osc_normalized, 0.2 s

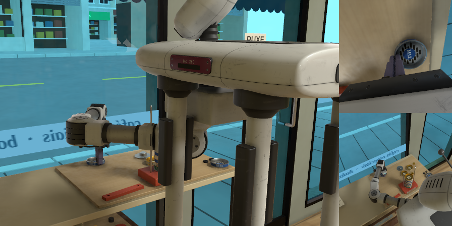R 803 50 36, 0 0 -100, 100 0 0, 4. Base. Camera -591 682 583, 79 -57 -21, -58 -81 1

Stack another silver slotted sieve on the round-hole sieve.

[0.001, 0.000, 0.036, 0.000, 0.000, 0.000, 0.99, 0.000, 0.000, 0.000]
